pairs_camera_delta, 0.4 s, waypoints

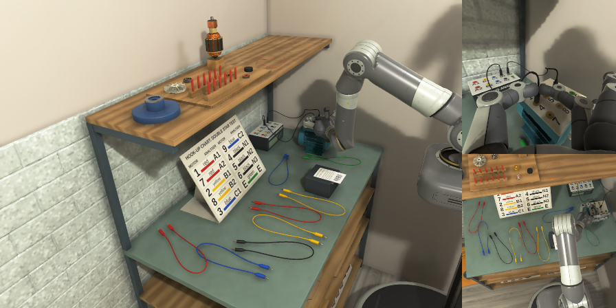R 403 -172 1711, -21 -42 89, 97 -19 14, 0, tips 0 -13 159, 30 120 161, 0 9 161, -30 120 161. Base. Camera 910, -6 -87 -49

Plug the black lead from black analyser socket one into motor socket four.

position x=+1 y=+15 z=+6 rotation rx=-0.5 ry=+0.2 rz=-0.1 thumb thumb_x=+0 thumb_y=+18 thumb_z=-13 index index_x=+0 index_y=-12 index_z=+9 middle middle_x=+0 middle_y=-27 middle_z=-20 ring ring_x=+0 ring_y=-13 ring_z=+10 | base forward=+0 left=+0 turn_left=+0.0
